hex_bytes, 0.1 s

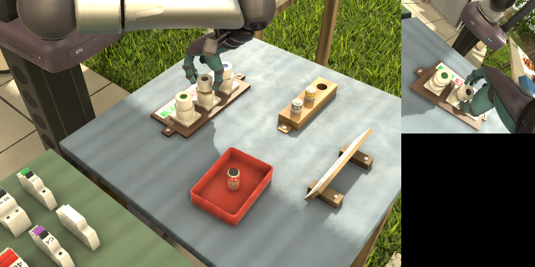R -17 592 758, 1 100 0, -79 0 61, 41, tips 15 19 124, 24 75 125, 7 75 125, -10 40 66, -22 39 59. Camera 659, -3 71 71, 100 5 0

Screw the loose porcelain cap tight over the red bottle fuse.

7FB7FD7FC7FD7FD5B0932800800800800800800800800800800800800800800800
